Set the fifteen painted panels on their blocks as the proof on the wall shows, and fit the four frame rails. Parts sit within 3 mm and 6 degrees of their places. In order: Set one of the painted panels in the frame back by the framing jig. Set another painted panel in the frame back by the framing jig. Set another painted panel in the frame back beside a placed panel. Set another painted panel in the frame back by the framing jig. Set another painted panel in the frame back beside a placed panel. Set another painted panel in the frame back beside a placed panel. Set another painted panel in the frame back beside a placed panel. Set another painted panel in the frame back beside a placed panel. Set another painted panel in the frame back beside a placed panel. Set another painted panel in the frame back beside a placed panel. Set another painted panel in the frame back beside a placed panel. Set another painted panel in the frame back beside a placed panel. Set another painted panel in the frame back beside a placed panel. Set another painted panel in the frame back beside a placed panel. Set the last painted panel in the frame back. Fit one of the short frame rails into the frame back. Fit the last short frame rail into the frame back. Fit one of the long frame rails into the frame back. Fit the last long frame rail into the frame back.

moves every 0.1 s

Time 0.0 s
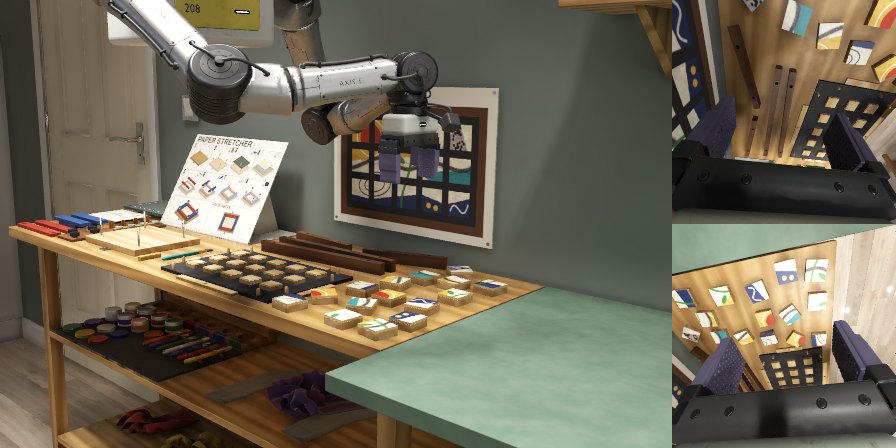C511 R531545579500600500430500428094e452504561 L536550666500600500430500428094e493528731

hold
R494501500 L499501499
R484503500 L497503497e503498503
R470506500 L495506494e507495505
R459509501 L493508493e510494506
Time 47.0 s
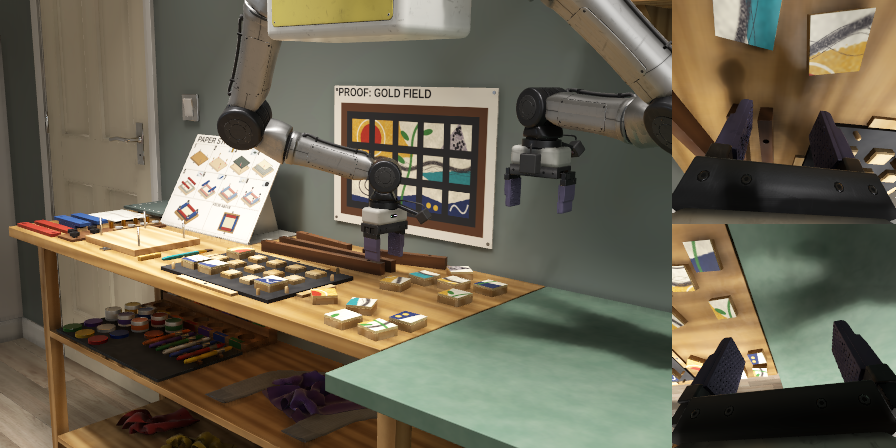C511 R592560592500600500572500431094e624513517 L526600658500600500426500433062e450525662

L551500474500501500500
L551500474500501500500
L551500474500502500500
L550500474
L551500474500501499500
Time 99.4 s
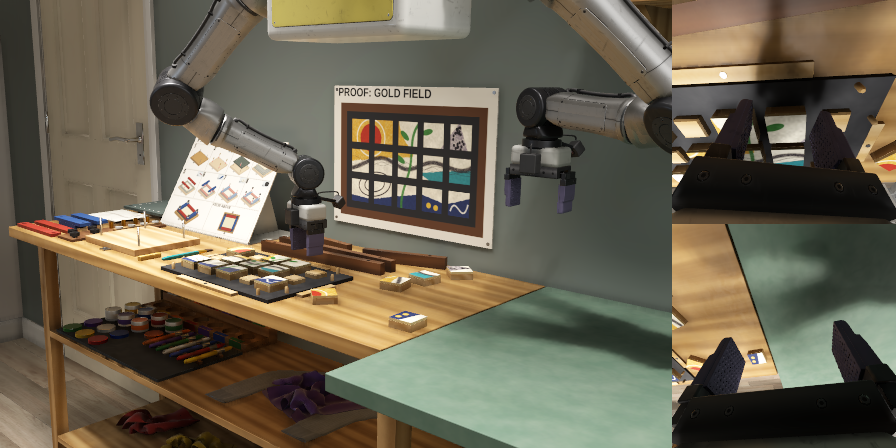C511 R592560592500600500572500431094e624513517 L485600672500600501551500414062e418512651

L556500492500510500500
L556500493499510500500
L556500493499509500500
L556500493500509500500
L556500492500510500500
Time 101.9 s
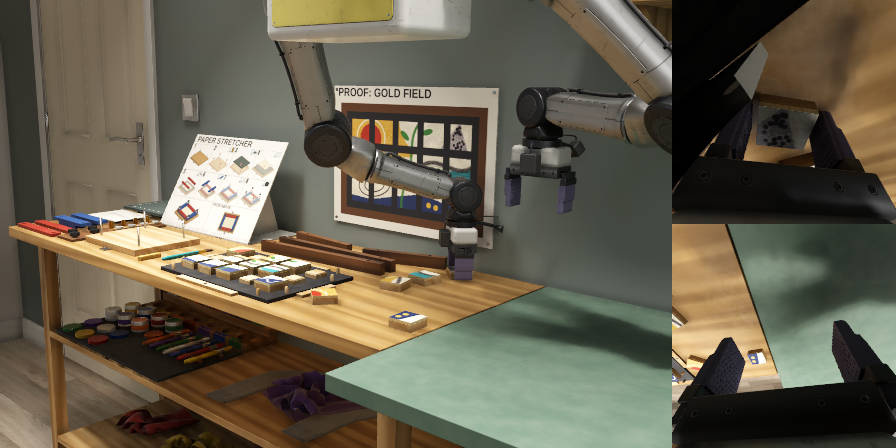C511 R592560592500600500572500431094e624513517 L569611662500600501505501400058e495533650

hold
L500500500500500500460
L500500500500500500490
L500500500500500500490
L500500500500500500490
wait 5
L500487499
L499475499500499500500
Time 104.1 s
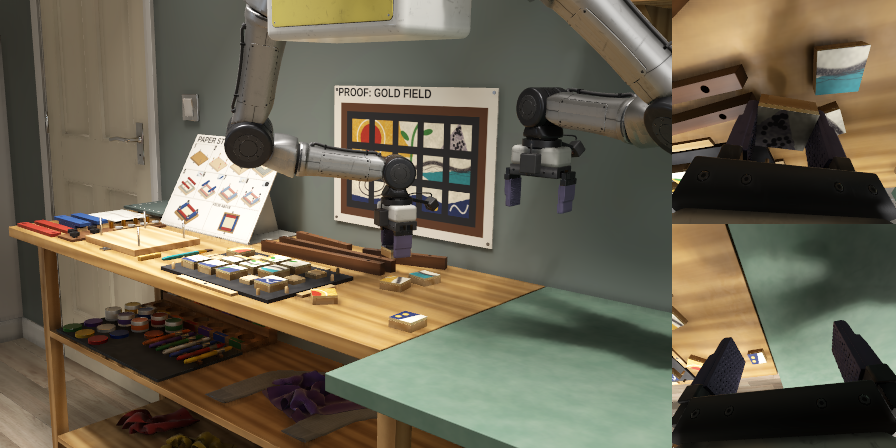C511 R592560592500600500572500431094e624513517 L533598658500600500538500407049e451532647

L450501495500487501500
L451501496500487500500
L450501496500487500500
L451502496500487500500
L454503496500487500500
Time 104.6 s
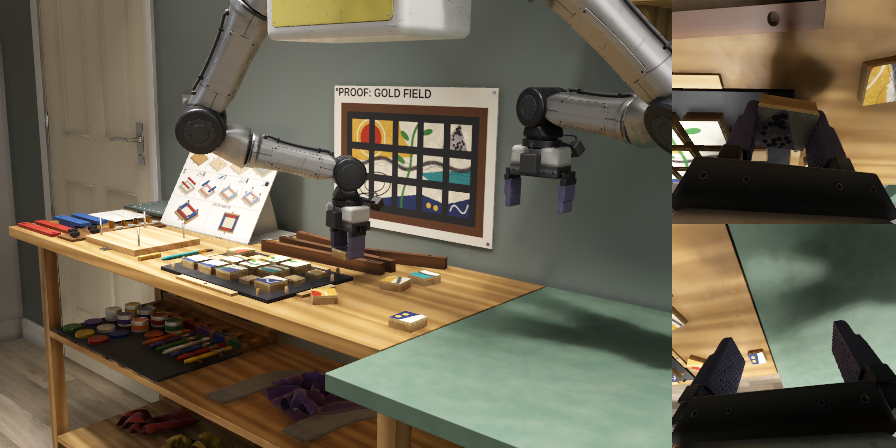C511 R592560592500600500572500431094e624513517 L503598656500600500561500421049e428524640

L458504497500489500500
L468505498500492500500
L479505498500494500500
L491503499
hold
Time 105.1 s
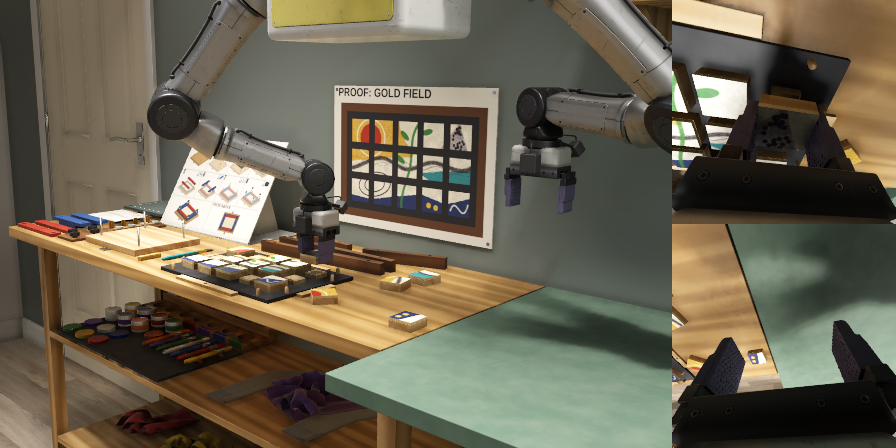C511 R592560592500600500572500431094e624513517 L488600654500600500572500430049e417518636

L500500500
hold
hold
hold
L500509500501500500500
L500517500
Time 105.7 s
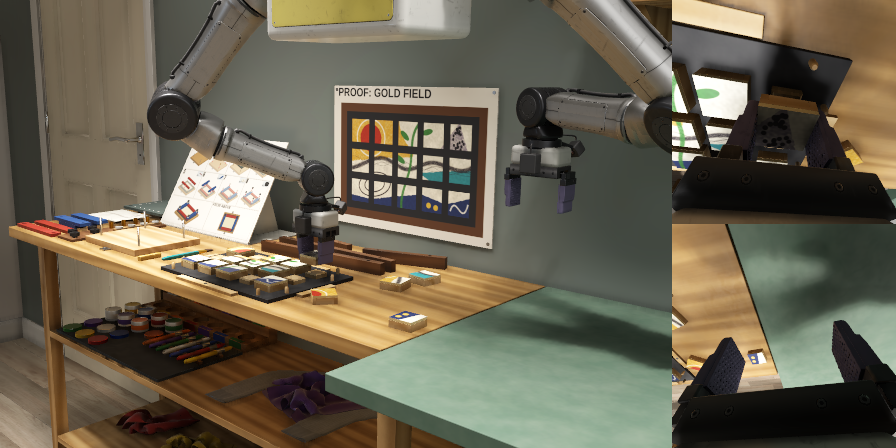C511 R592560592500600500572500431094e624513517 L488601654500600500572500430049e418518636

L501517500
L501512500
L499510500
L499509500
L500505500
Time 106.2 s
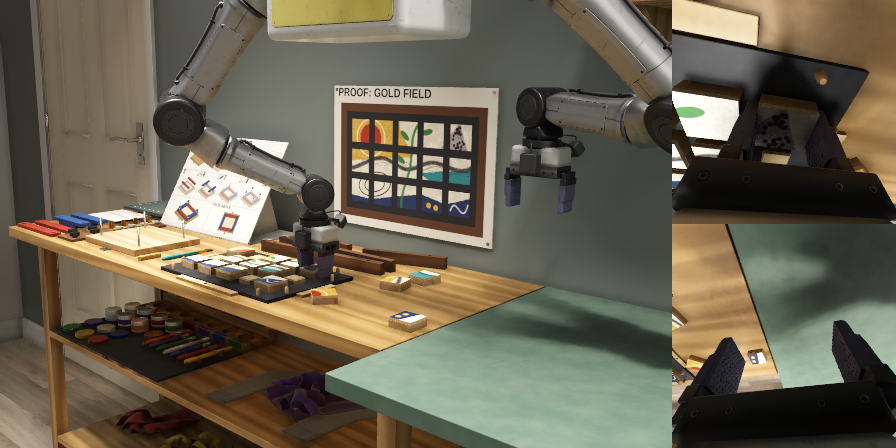C511 R592560592500600500572500431094e624513517 L488609654500600501571501430049e420521635

hold
hold
L500501500500500500510
L500500500500500500507
hold
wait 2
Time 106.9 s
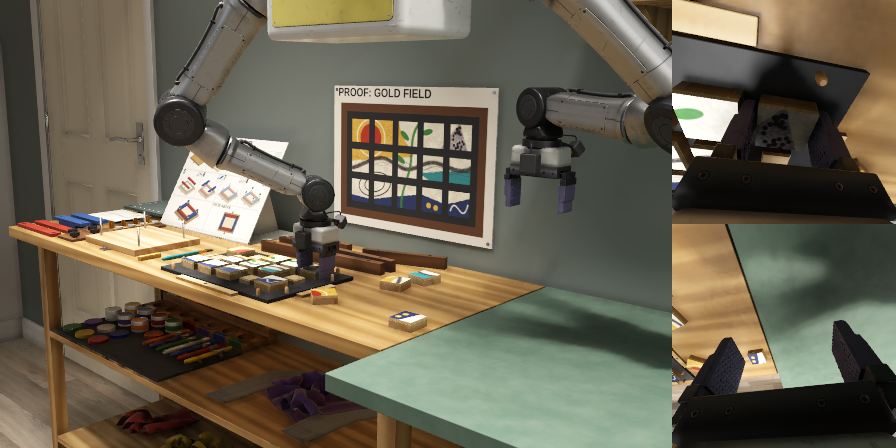C511 R592560592500600500572500431094e624513517 L488609654500600501571501430056e421521635

hold
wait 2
L500487500
L502476500500500500506e491491507
L509479500
L519488499500501500500
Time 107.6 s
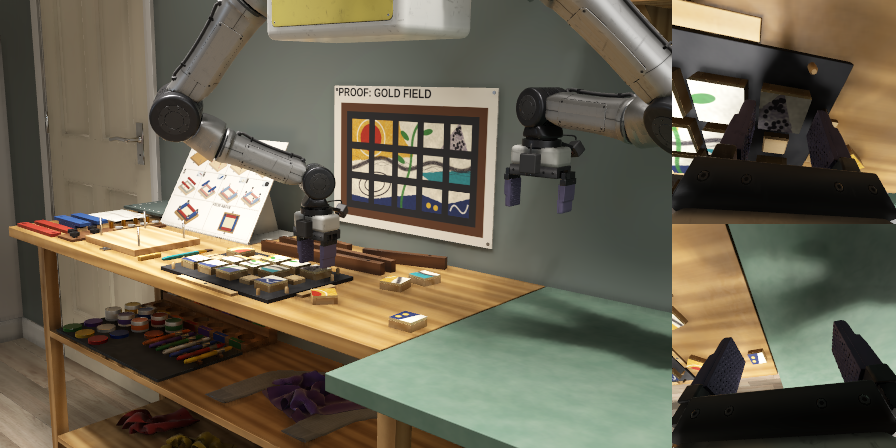C511 R592560592500600500572500431094e624513517 L489602655500600501571501430056e419519637

L533494496500502500500
L542496497500503500500
L547498497500503500500
L549499497500503500500
L550500496500503500500
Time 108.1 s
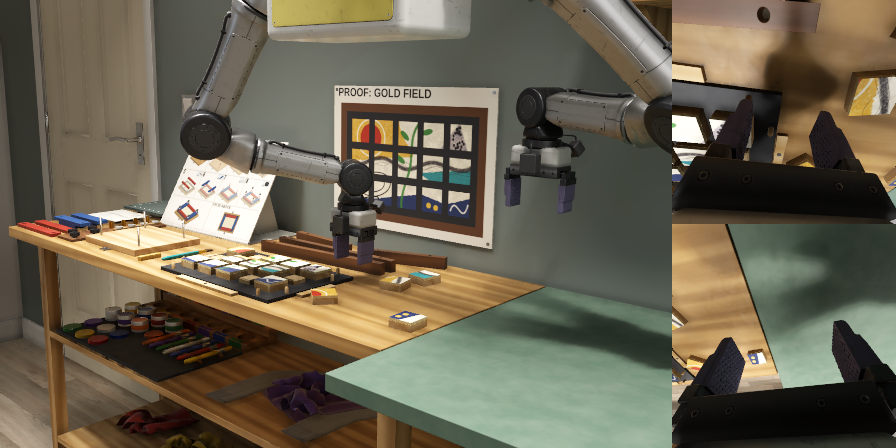C511 R592560592500600500572500431094e624513517 L511600653500600501568501427062e435529637

L550500496500503500500
L550500496
L549501497499502500500
L547501497500503500500
L541502497500503500500
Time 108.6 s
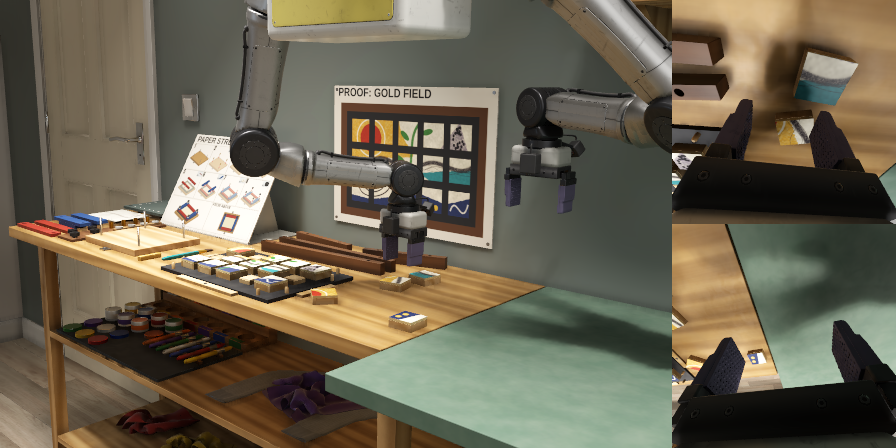C511 R592560592500600500572500431094e624513517 L538600651500600501564501423062e459537637

L531503497
L521503498500501500500
L510502499
hold
hold
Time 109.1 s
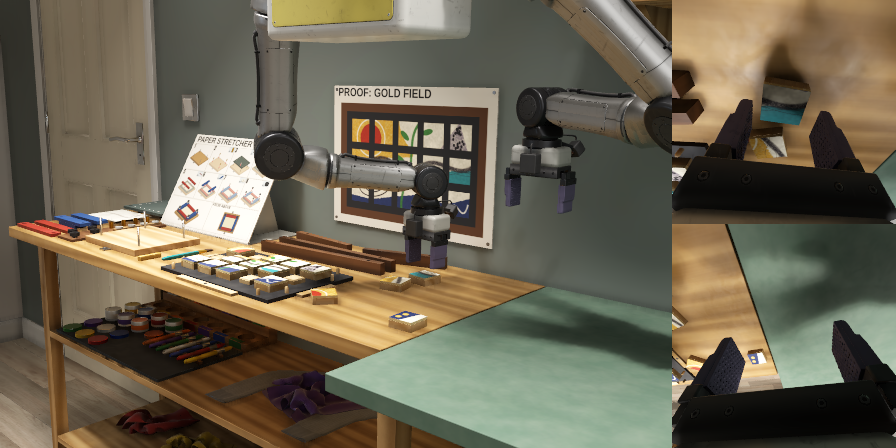C511 R592560592500600500572500431094e624513517 L548602650500600501563501422062e469538637

hold
hold
L500511501
L500521501
L500521500
L500516500500500499460
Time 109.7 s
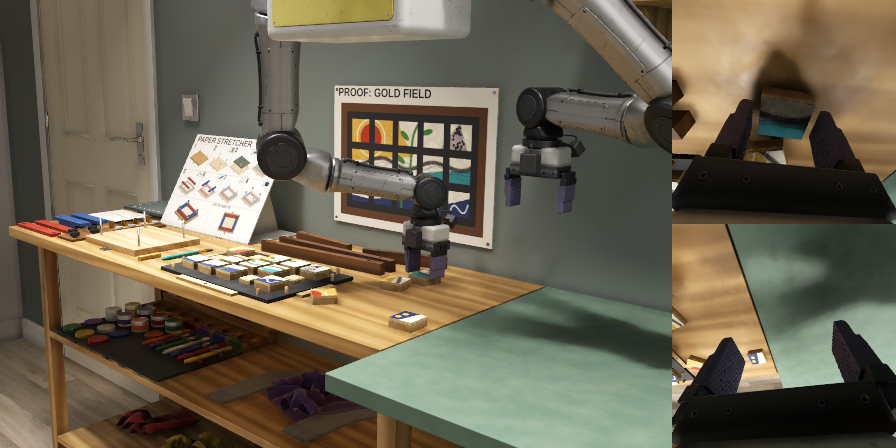C511 R592560592500600500572500431094e624513517 L548608651499600500563501422062e471538636

L500510501500500499460
L500505500500500500460
hold
L500500500500500500460
L500500500500500500460
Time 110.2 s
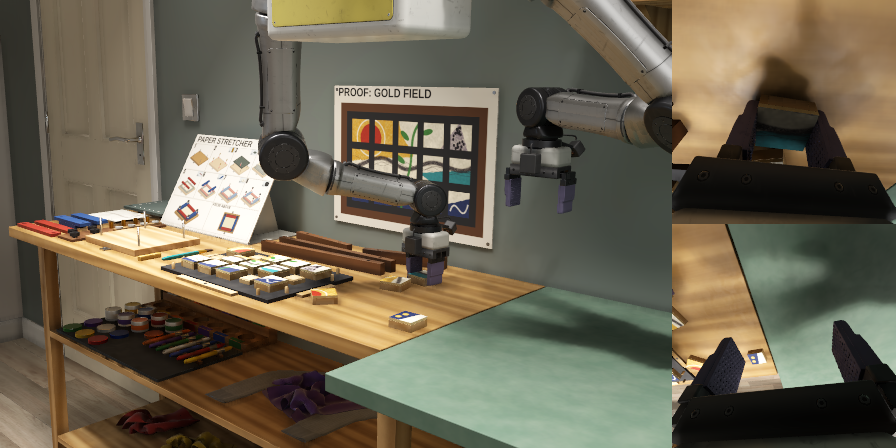C511 R592560592500600500572500431094e624513517 L548611651500600500563500422050e472539636

L500500500500500500490
L500500500500500500490
L500500500500500500490
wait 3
L500487500
L499475500
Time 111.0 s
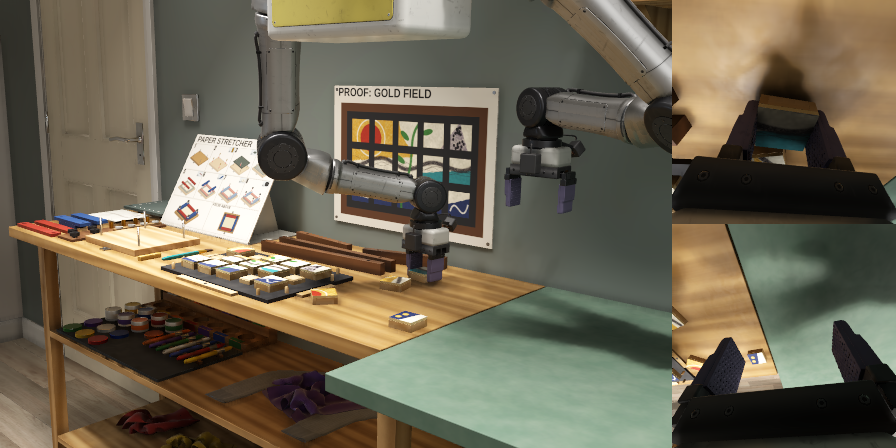C511 R592560592500600500572500431094e624513517 L548607651500600500563500422049e471539636

L491472500
L480477498
L466484496500498500500
L457491495e457492500
L452496495499498500500
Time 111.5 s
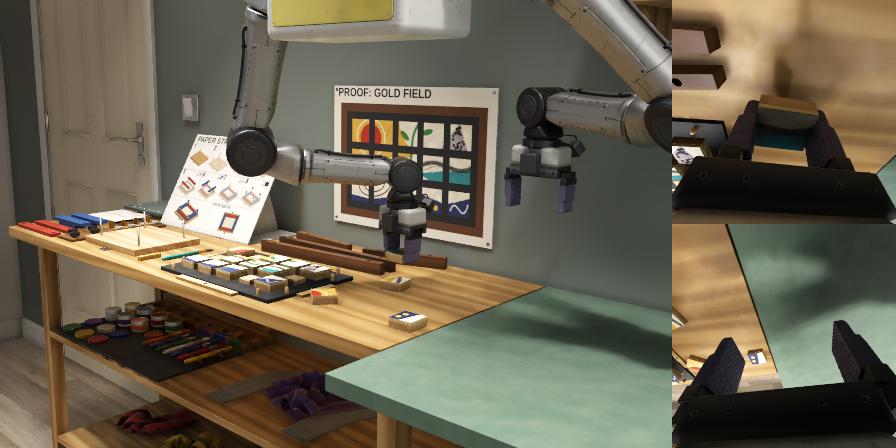C511 R592560592500600500572500431094e624513517 L535598649501600501564500423049e456536636

L450499495499497500500
L449501495500497501500
L449501494500498501500
L450500495500498500500
L450500495500498500500
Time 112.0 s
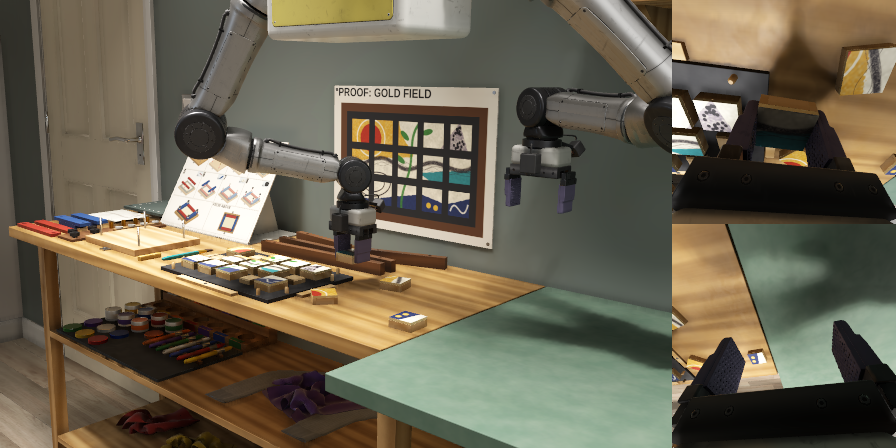C511 R592560592500600500572500431094e624513517 L508598646500600500568500426049e431527634

L449501495500498500500
L450502495500497500500
L453503495
L458504496500498500500
L468505497
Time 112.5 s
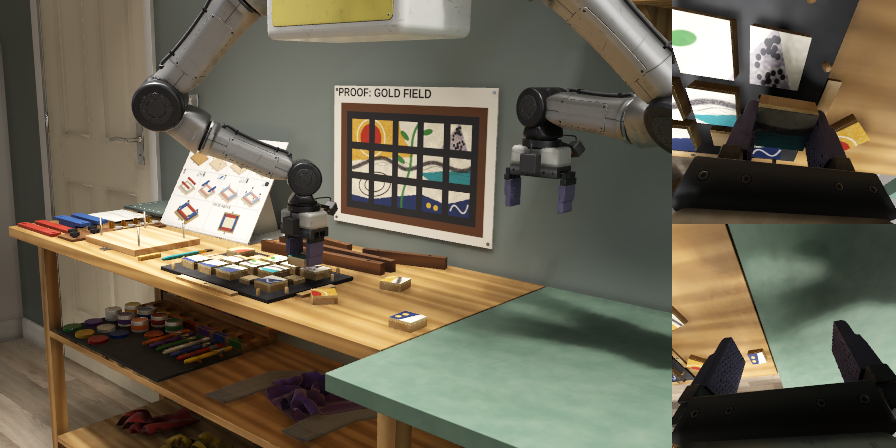C511 R592560592500600500572500431094e624513517 L480599643500600500571500430049e411513632

L479505498
L490503499500499501500
hold
L500500500500500500500
hold
hold
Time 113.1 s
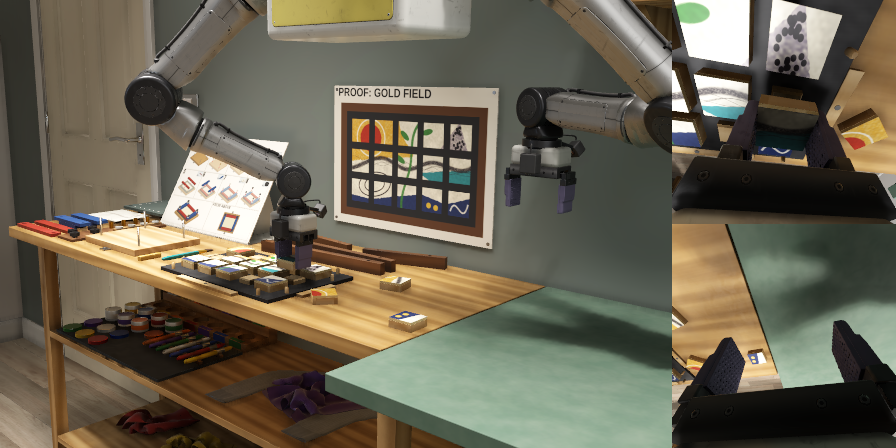C511 R592560592500600500572500431094e624513517 L476600643500600500571500430049e408510632

L500509500
L500517499501500499500
L501517499
L500512499
L500510500
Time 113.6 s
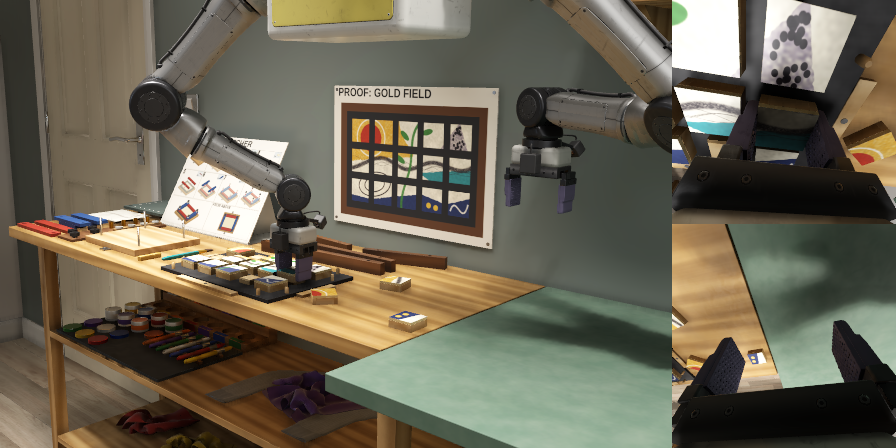C511 R592560592500600500572500431094e624513517 L477607642501600501571500430049e411513630

L500509500
hold
hold
L500501500500500500510
L500500500500500500507
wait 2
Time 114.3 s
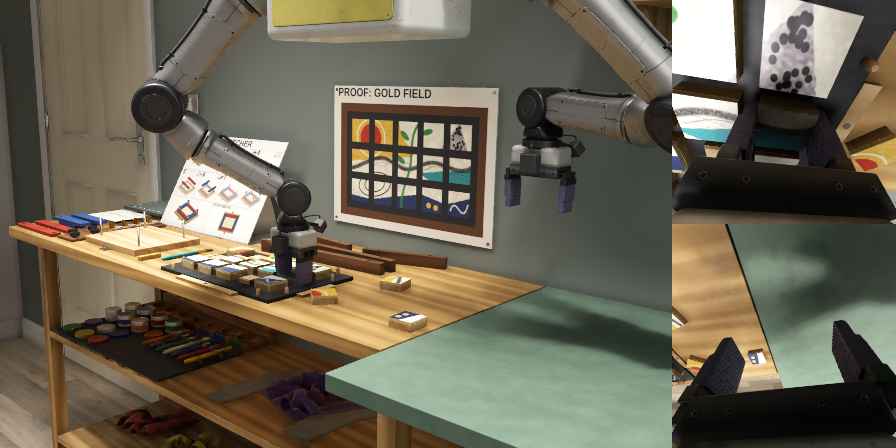C511 R592560592500600500572500431094e624513517 L477609642501600501571500430051e412514630

hold
hold
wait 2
L500487500
L501476499500500500506
L505478493
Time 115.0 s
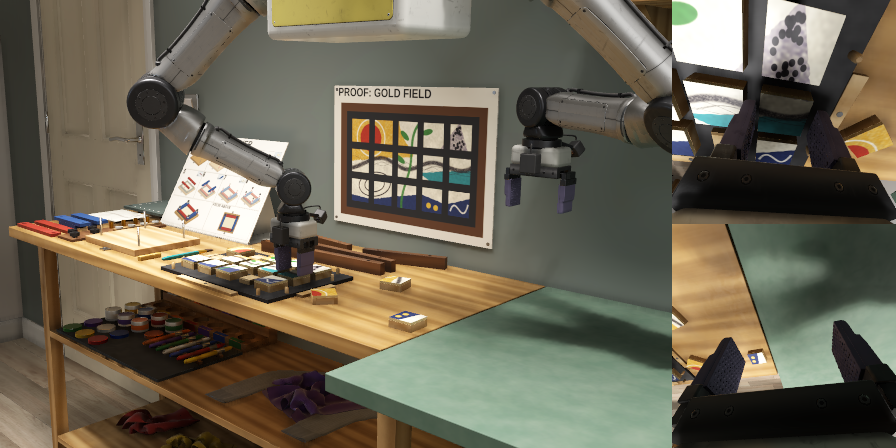C511 R592560592500600500572500431094e624513517 L477603642501600501571500430056e410512630

L513488484
L522494473
L528497466500499500500e515517478
L531499461
L533499460
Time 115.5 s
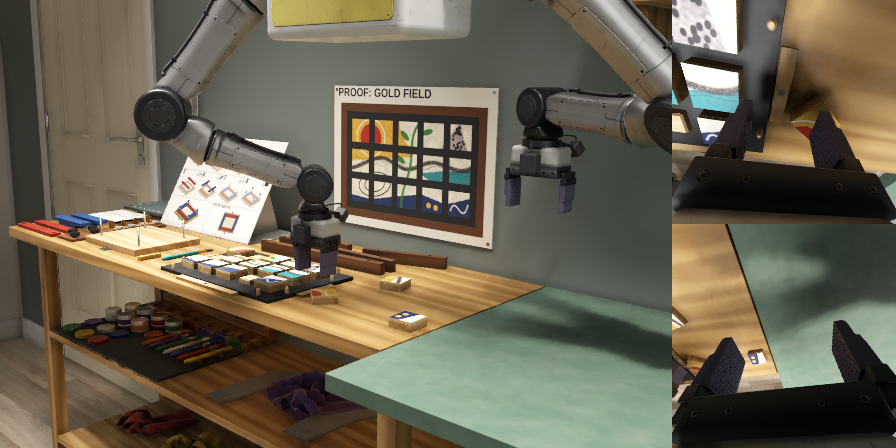C511 R592560592500600500572500431094e624513517 L490600626501600501572500431062e415518621

L534500458500499500500
L534500459
L534500459
L533500459
L533500459499499500500e529512473
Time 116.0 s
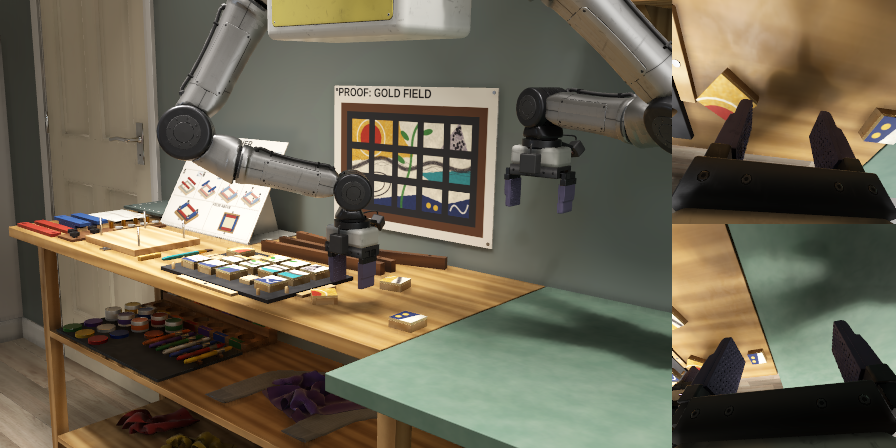C511 R592560592500600500572500431094e624513517 L509600604500600501573500431062e429527603

L533500459e530511474
L533501460500499500500e531509473
L532501459
L531501461
L528502466500499500500
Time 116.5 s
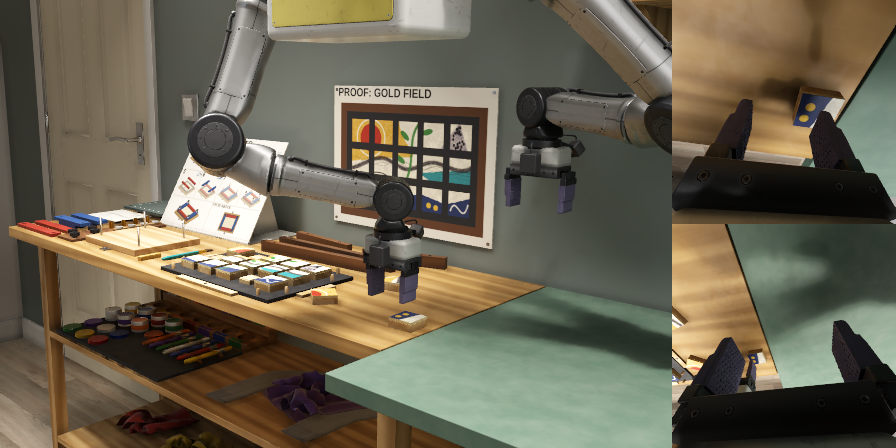C511 R592560592500600500572500431094e624513517 L526601582500600501574500433062e446531589

L521503474
L514503483
L506502492
L502501497
hold
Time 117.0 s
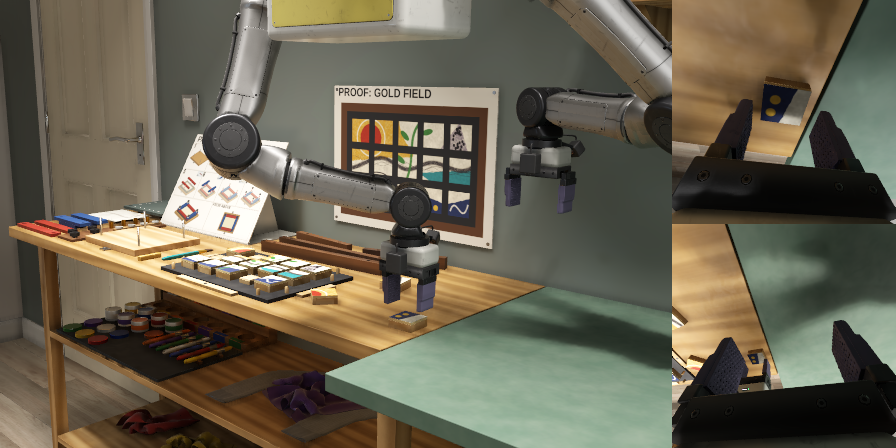C511 R592560592500600500572500431094e624513517 L531602576500600501574500433062e454532584

hold
L500510501
L500520502499500500500
L500521501
L500516500500500500460
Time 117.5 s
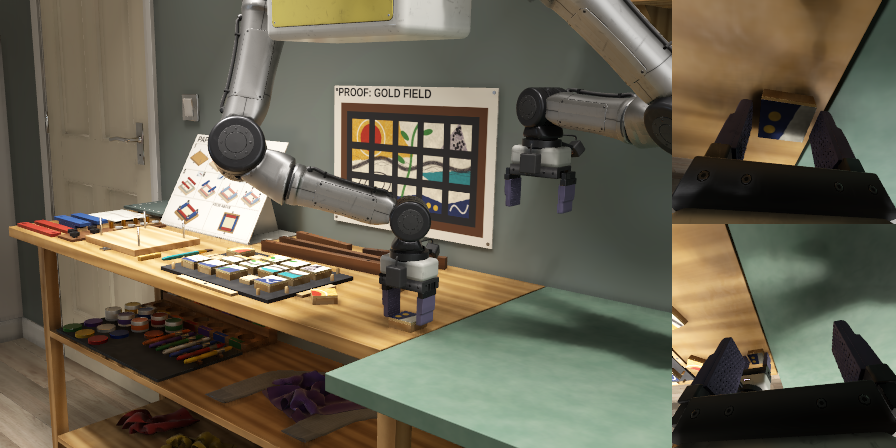C511 R592560592500600500572500431094e624513517 L531609576500600500574500433062e456533585

L500510499500500500460
L500505500500500500460
hold
L500500500500500500460
L500500500500500500460
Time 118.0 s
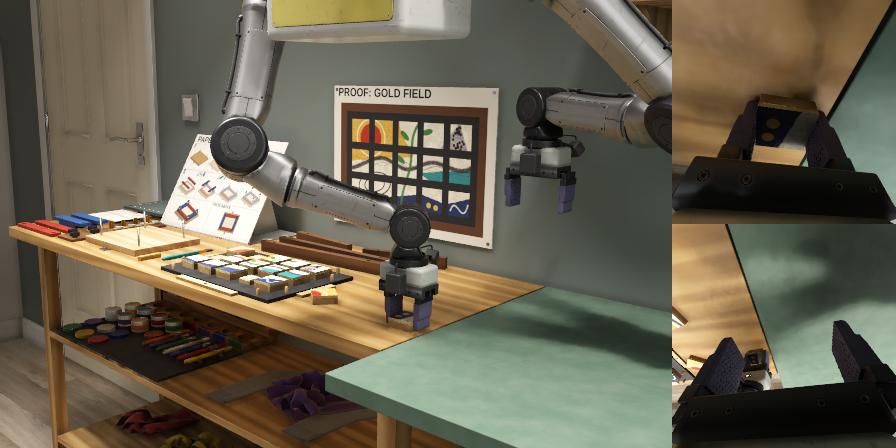C511 R592560592500600500572500431094e624513517 L531611576500600500574500433050e457533585

L500500500500500500490
L500500500500500500490
L500500500500500500490
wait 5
L500488500
L499475501e490497500
L492472507500496500500
L483477515500491500500
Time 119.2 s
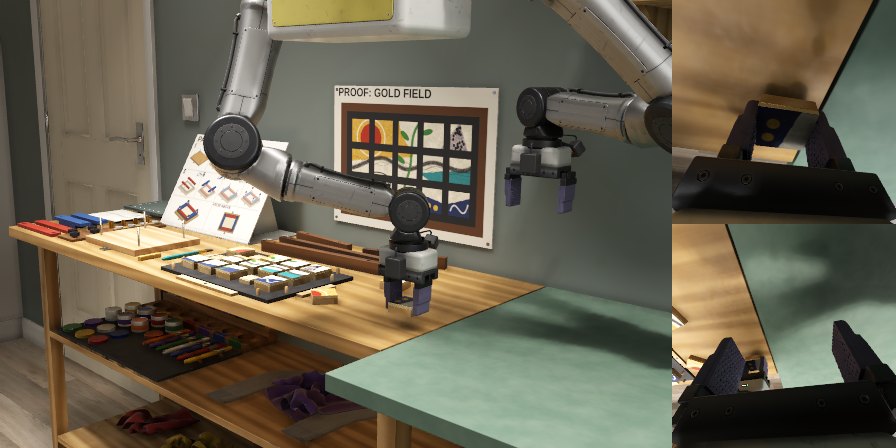C511 R592560592500600500572500431094e624513517 L530603577500600500576500435050e453532585

L472484523500485500500
L465490529500480501500
L460495534500478501500
L458499536501477500500
L457500536501476500500e466484504
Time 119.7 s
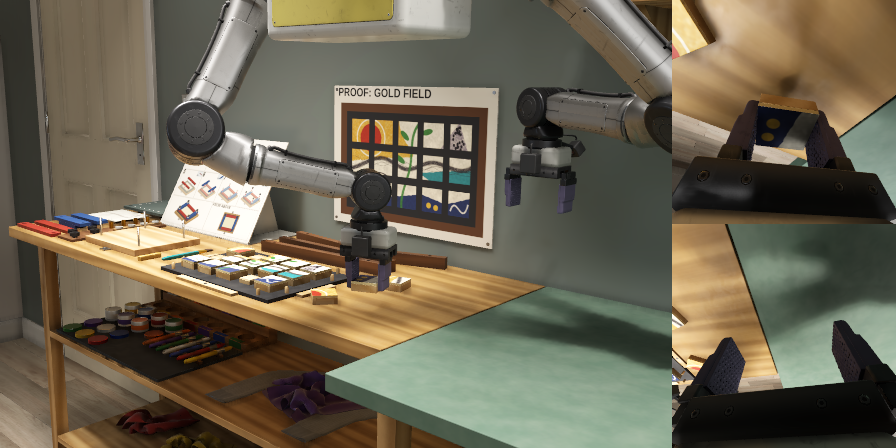C511 R592560592500600500572500431094e624513517 L512598593500600500594500466050e435525584

L458500536500476500500e469484505
L459500537500476500500e472484504
L458501536501476500500
L458501536501476500500
L458500536500477500500
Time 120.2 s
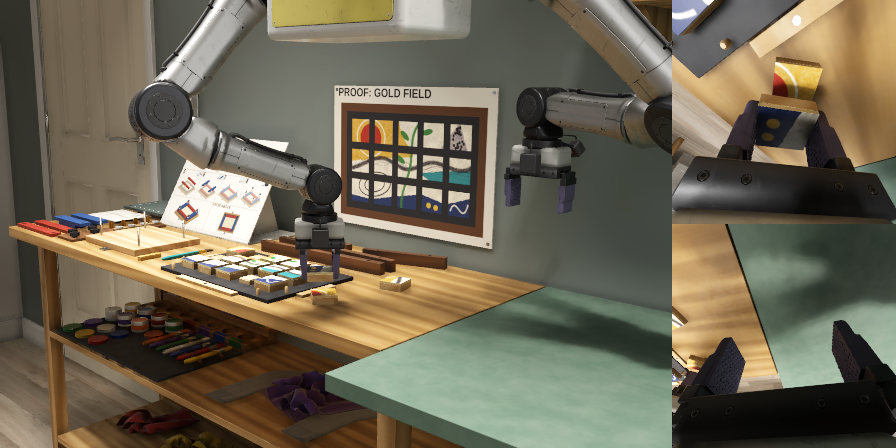C511 R592560592500600500572500431094e624513517 L489598612501600500599499510050e420516586

L458500536500477501500
L458500536500477501500e483487505
L458501535500476500500e485488506
L458501536501476500500e487490506
L460502534501478500500
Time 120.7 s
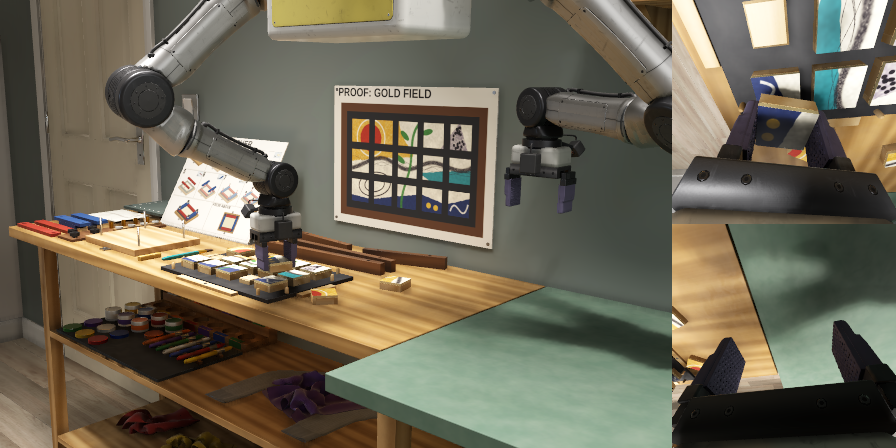C511 R592560592500600500572500431094e624513517 L466598632500600500585500552050e411509588

L465503531500480500500
L474505523500485500500
L483505515500490501500
L491503507
hold
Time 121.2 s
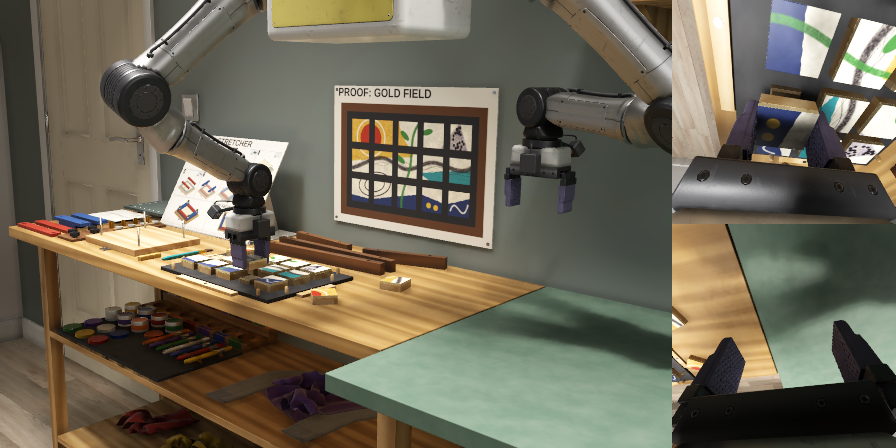C511 R592560592500600500572500431094e624513517 L453600642500600500570500571050e410508591

hold
hold
L501509499
L501518498501500500500
L501517499
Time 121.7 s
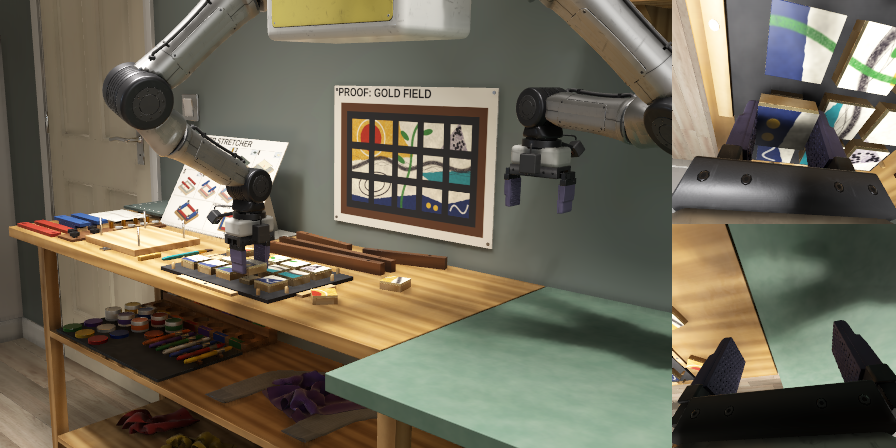C511 R592560592500600500572500431094e624513517 L453604642500600500570500571050e411510591

L500512499
L500510500
L501509500
L501505500
hold
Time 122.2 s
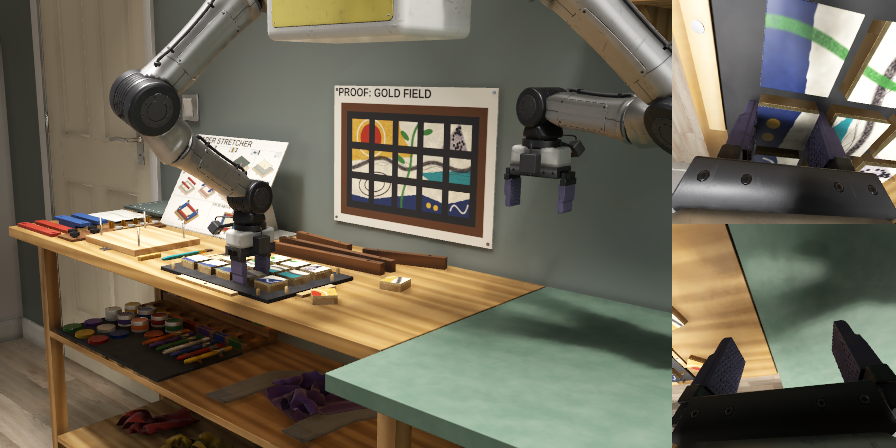C511 R592560592500600500572500431094e624513517 L453609642500600501570500571050e414512591

hold
L500501499500500500510
L500500499500500500506
hold
hold
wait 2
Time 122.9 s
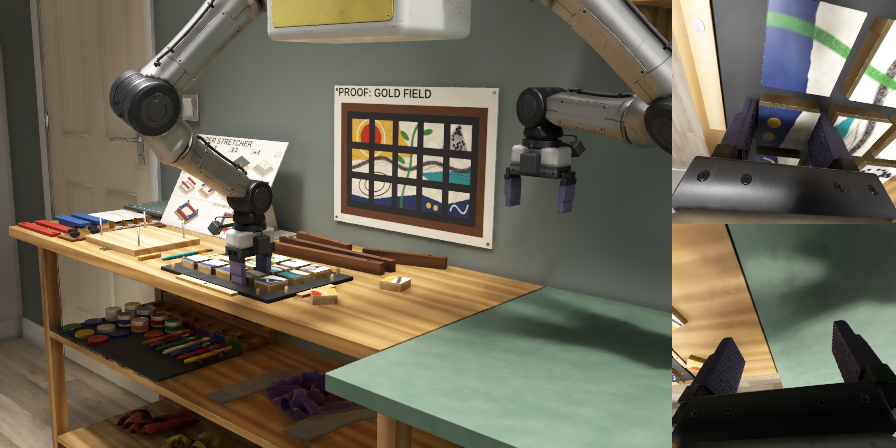C511 R592560592500600500572500431094e624513517 L454609642500600501570500571056e414512591

hold
hold
L500487500
L501476499
L507479495500503500500e492490497
L516488490500508500500
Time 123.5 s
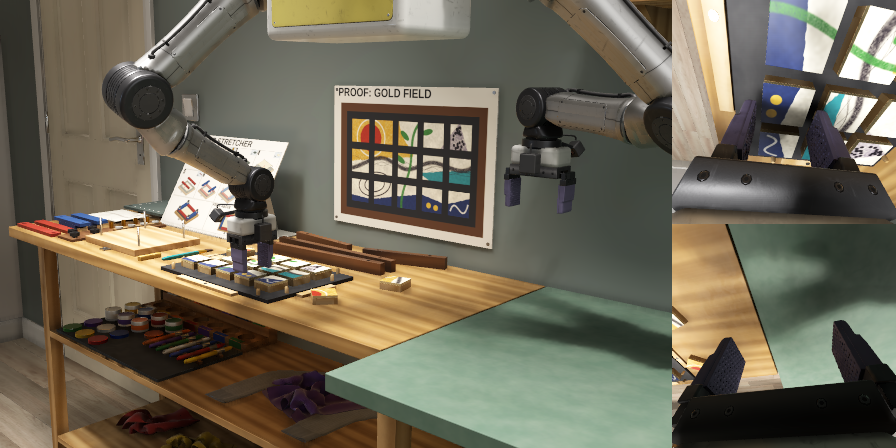C511 R592560592500600500572500431094e624513517 L455601640500600501572500569056e411509590

L526494483500513500500
L533497478500517500500
L538498475500519500500
L540499473500520500500
L540501472500520500500e512512501
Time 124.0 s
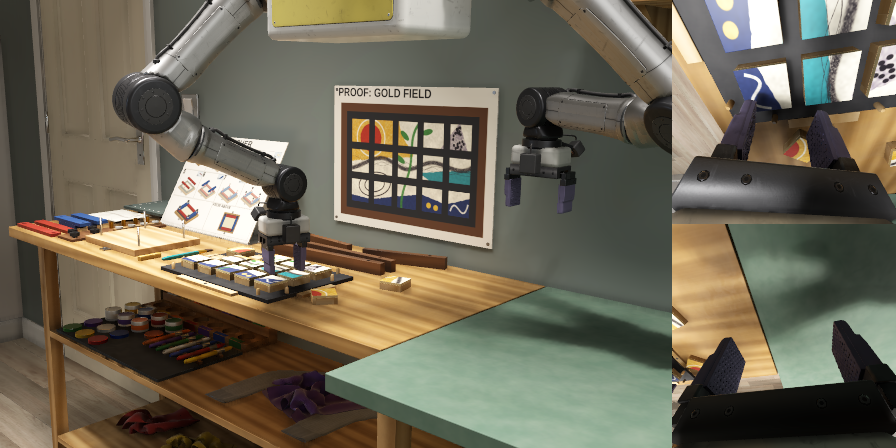C511 R592560592500600500572500431094e624513517 L475600628500600501591500541056e415512588

L539502473499520500500
L537501475499519500500
L534502477499517499500
L526503482500513499500
L517503489500508500500
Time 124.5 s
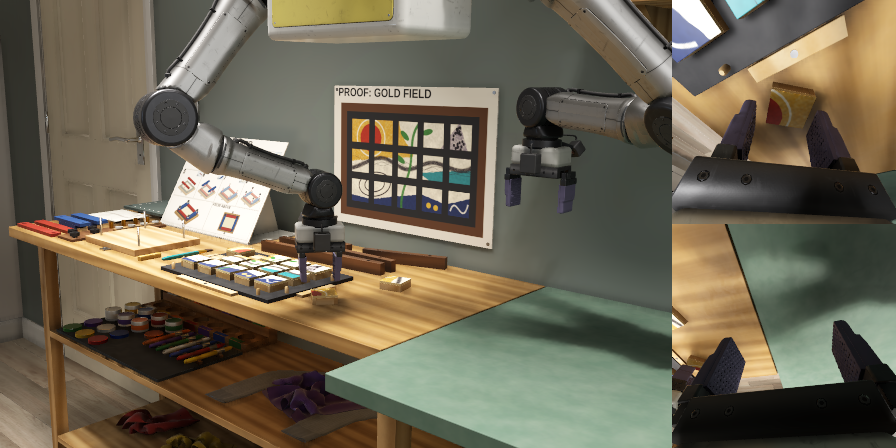C511 R592560592500600500572500431094e624513517 L492601616500600501599500512056e423519589

L508502494500504500500
hold
hold
hold
L500511501
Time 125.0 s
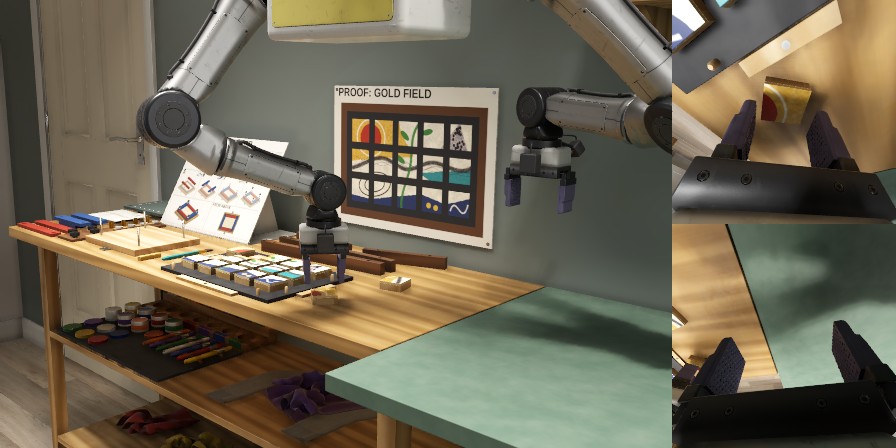C511 R592560592500600500572500431094e624513517 L493602615500600501600500510056e424520588

L500521501
L501522501
L500517500499500500460
L499510500499500500460
L500504500500500500460
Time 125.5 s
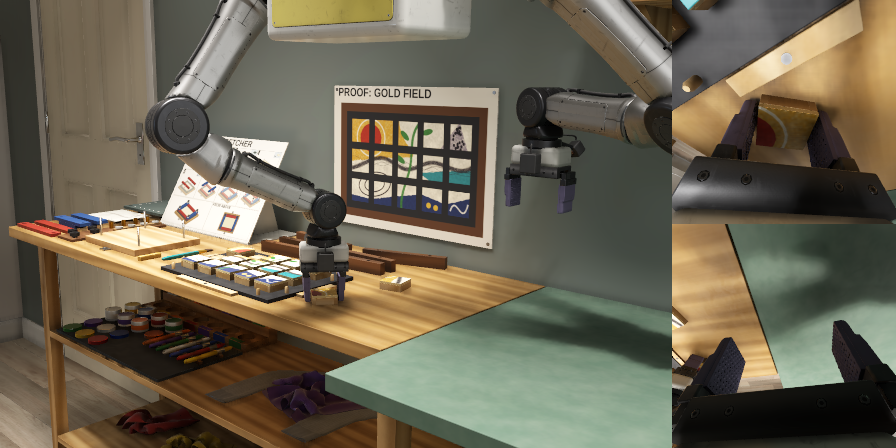C511 R592560592500600500572500431094e624513517 L493611616500600500600500510055e428523590

L500501500
L500500500500499500460
L500500500500499500490
L500500500500500500490
L500500500500501500490
